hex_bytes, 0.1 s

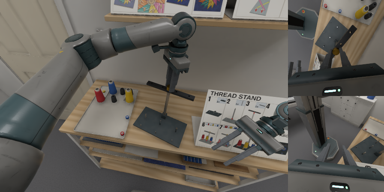R 294 488 166, -72 64 -28, -36 0 93, 49. L 123 378 435, 0 100 0, -28 0 96, 29. Base. Head 6 45. Camera 634, 0 71 70, 100 0 0

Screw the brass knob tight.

8008008008008008009E7800800800800800800A7C800800800800800
